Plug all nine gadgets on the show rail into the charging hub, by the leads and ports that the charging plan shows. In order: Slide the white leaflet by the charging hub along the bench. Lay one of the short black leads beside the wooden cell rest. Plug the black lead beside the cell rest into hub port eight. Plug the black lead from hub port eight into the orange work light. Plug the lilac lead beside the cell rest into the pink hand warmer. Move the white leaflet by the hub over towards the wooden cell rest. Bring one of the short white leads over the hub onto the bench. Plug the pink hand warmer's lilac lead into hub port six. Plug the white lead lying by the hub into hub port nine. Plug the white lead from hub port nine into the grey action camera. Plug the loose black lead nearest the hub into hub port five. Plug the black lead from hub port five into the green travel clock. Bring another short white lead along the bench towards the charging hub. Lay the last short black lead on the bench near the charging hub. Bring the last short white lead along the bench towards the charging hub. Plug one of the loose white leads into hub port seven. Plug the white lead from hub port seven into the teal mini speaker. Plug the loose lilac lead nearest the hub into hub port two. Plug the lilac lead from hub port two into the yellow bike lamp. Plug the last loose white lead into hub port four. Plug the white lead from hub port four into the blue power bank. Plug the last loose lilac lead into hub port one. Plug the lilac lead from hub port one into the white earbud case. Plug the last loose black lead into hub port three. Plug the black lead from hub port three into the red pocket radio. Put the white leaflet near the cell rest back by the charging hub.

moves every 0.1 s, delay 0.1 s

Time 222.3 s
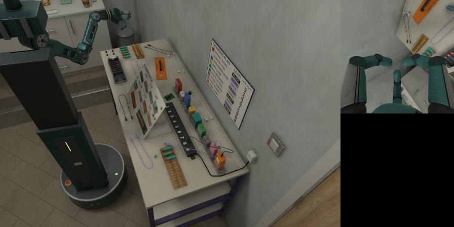C549 R427719646547566559422562493026t500479636i519511636m482511636e362730562

R500500500 B506500438
B506500433
B506500428
R501500499 B506500423
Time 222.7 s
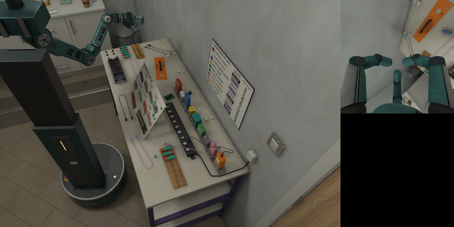C549 R452719631557566550422562507026t500479636i519511636m482511636e373730560

B507499420
B508499418
B508499415
B508499413
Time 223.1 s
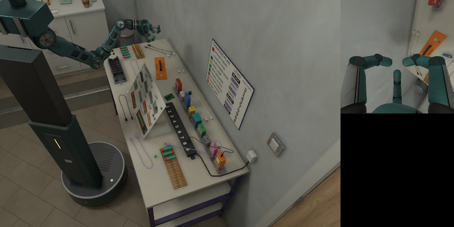C549 R480719604566566536425562525026t500479636i519511636m482511636e387730553

B508499412
B508499412
B507499412
B507499413
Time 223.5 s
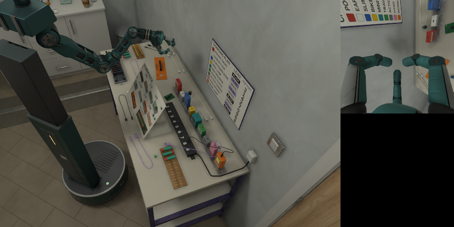C549 R504719569573566518434562543026t500479636i519511636m482511636e401730543

B507499414
B508499416
B507499418
B507499423
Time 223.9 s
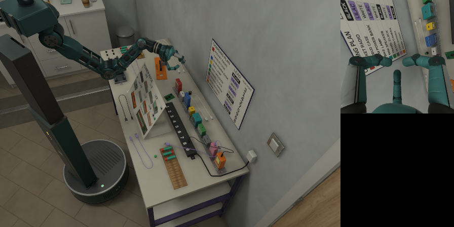C549 R517719528575566499447562558026t500479636i519511636m482511636e411730529

B506499426
B506499430
B506499435
B505499439
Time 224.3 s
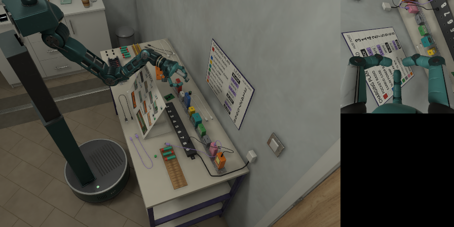C549 R521719492573566483461562568026t500479636i519511636m482511636e417730516

R500500501 B505499445
B504499452
R500500501 B504499459
B502499465
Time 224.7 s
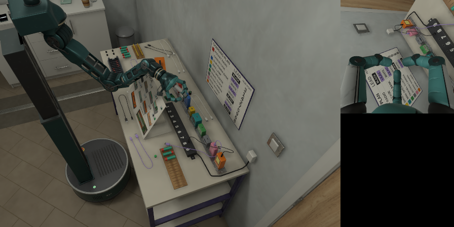C549 R518719465570566471472562574026t500479636i519511636m482511636e420730505

B502499471
R499499501 B502500478
B501500486
R501500502
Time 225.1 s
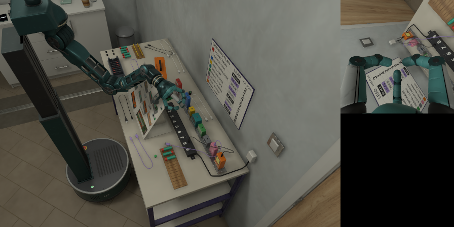C549 R514719451567566465479562576026t500479636i519511636m482511636e420730499

hold
hold
hold
hold
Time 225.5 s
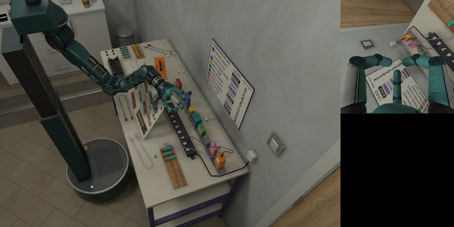C549 R514719449567566464479562576026t500479636i519511636m482511636e420730499

R494509501500500502500
R488519501501501503500
R479530502501501505500
R473537503501501507500
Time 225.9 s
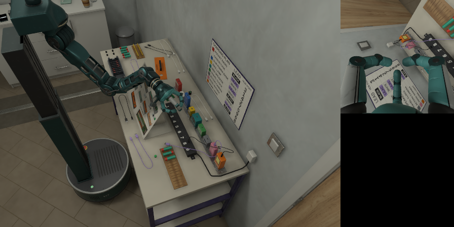C549 R511724450564568464478561577026t500479636i519511636m482511636e418732499

R470542505502502508500
R469541505502502508500
R469541505502501508500
R469540504502501508500
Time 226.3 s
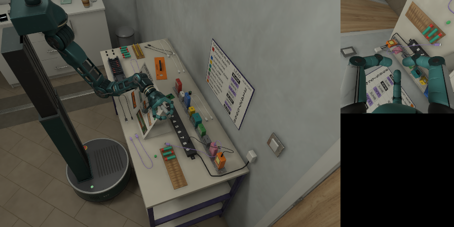C549 R498741452556575465473556578026t500479636i519511636m482511636e407739502

R468540505502501508500
R467540506502501508500
R467540506503501509500
R467539506503501509500
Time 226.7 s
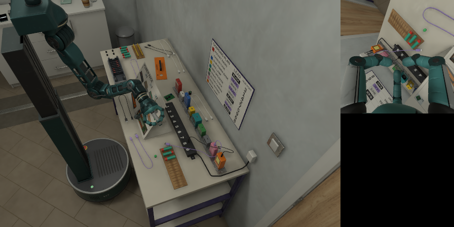C549 R484758454546582467468551580026t500479636i519511636m482511636e395745506

R467538507503501509500
R466538508502501509500
R467538509502501509500
R467538510503501509500
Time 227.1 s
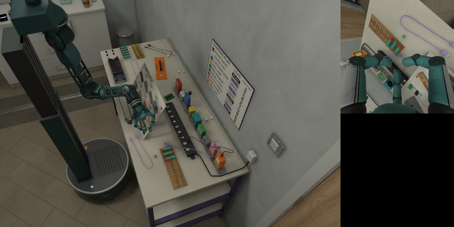C549 R470775457535588469463543582026t500479636i519511636m482511636e384749509

R468538511504500509500
R468539512504500509500
R470539514504499509500
R472538516504499509500
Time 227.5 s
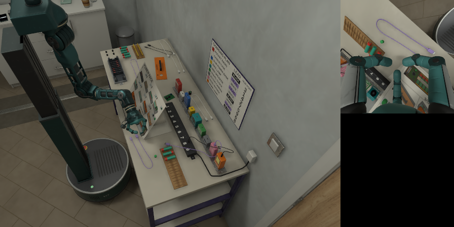C549 R456791462523594474459534585026t500479636i519511636m482511636e374750512

R477534516504499508500
R482528515503499507500
R488521512502499505500
R493514509502499504500
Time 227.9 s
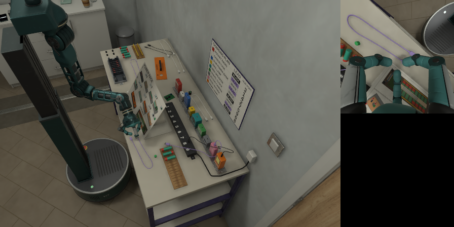C549 R447804469513597479454525585026t500479636i519511636m482511636e368751514

R496508505
R498504503
hold
hold
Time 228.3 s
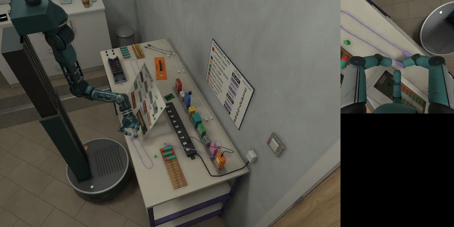C549 R445808471511597480453523585026t500479636i519511636m482511636e367751514

hold
R501508500t500498500i502501500m498501500
R501515500
R500519500501500499500
R500518500
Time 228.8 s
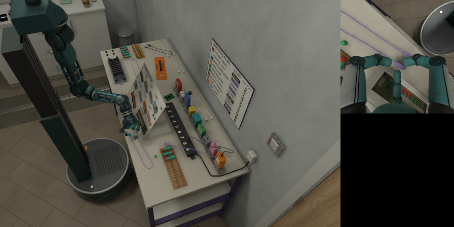C549 R445811471511597480453523585029t500477636i520511636m480511636e367751514

R499514500
R500509500
R500507500
R500506501
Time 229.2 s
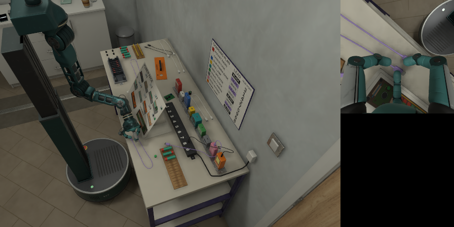C549 R445817471512597481453522586030t500477636i520512637m480512636e368751514

R499503503
R497502507
R495502512
R494502516m498501502
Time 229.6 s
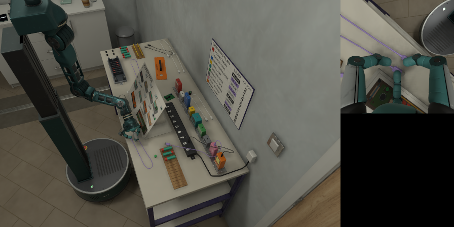C549 R445818472512597481453523586029t500477636i520511636m481511635e367751514

R493502518
R493501519
R493500519
R494500519m500500499
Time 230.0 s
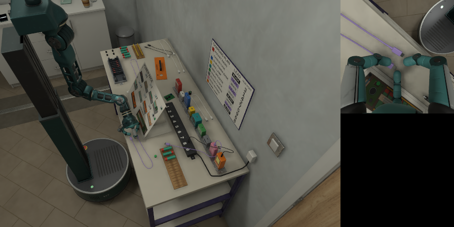C549 R442818479512597481453523586031t500477636i520512636m479512637e364751515

R494500519
R494500518
R494500516
R496500513
